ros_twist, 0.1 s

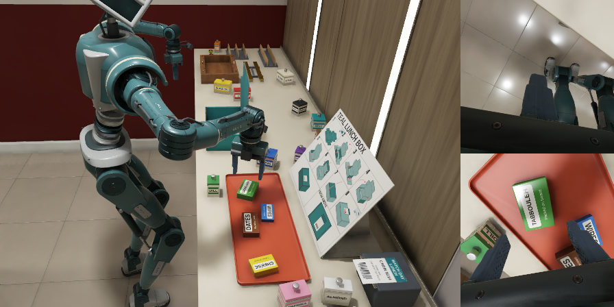R 343 -414 922, -2 -1 -100, 74 -67 -1, 77. L 320 332 971, 1 0 -100, 0 -100 0, 0. Base. Camera -124 -1308 1678, 34 76 -56, 92 -40 2

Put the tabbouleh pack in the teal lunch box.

right_twist: {linear: {x: 0.027, y: 0.032, z: -0.176}, angular: {x: 0.00, y: 0.00, z: 0.00}}
right_gripper: {position: 0.077}
left_twist: {linear: {x: 0.000, y: 0.000, z: 0.000}, angular: {x: 0.00, y: 0.00, z: 0.00}}
left_gripper: {position: 0.000}
cmd_vel: {linear: {x: 0.000, y: 0.000}, angular: {z: 0.00}}
